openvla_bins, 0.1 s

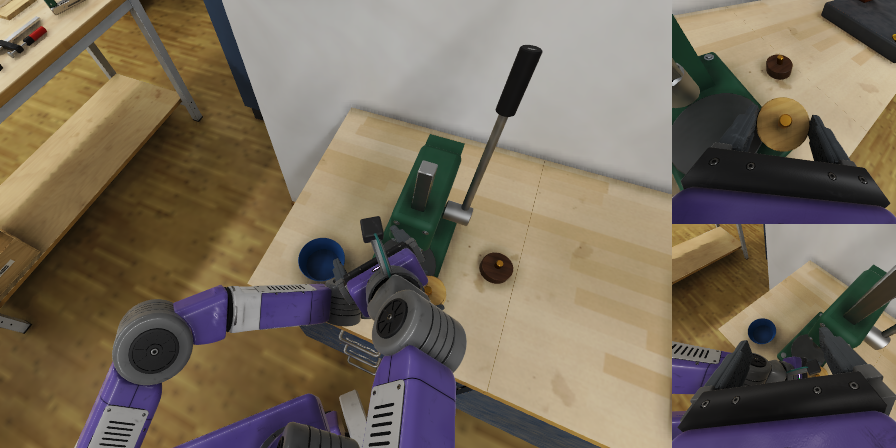R 52 45 570, -13 -30 95, 86 -51 -4, 94. L 195 144 767, 82 3 57, 30 83 -47, 71. Camera 855, -8 -48 -88

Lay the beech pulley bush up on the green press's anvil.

128 128 128 128 128 128 255 118 116 133 130 135 122 163
